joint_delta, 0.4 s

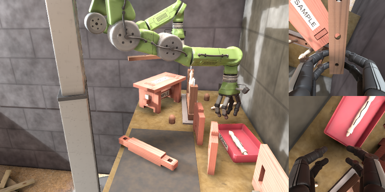R joints -3 2 58 24 139 104 -50, 544 -212 69, -3 -15 -99, -94 -34 8, 48, tips 18 -31 147, 18 32 146, -18 31 147, -18 -32 147. L joints 5 -25 89 51 115 154 18, 468 230 257, 0 0 -100, 4 100 0, 31, tips 18 23 146, 18 -23 146, -18 -23 146, -18 23 146. Torso joints 820. Base. Camera -31 -977 534, 22 90 -39, 97 -25 -2

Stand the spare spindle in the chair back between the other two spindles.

R417571465442566463192499t500500500i500498500m500500500r500500500 L500501503494497503497486t500462479i500552463m500553462r500447462 B500500500
